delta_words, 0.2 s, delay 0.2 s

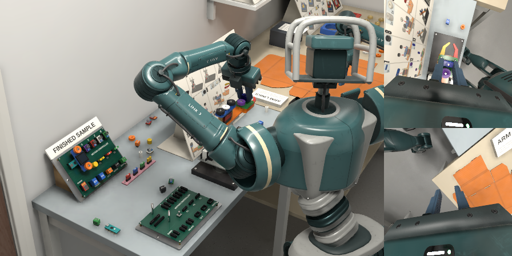R 499 957 1782, 0 100 0, -54 0 84, 32. L 167 915 1595, 19 94 29, 84 0 -55, 22. Base. Camera 1935, 0 54 84, 100 0 0

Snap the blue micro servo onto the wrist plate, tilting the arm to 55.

R right 0 L right 3 down 4 away 5 tipnear 2 tipleft 2 close 10 B500500500
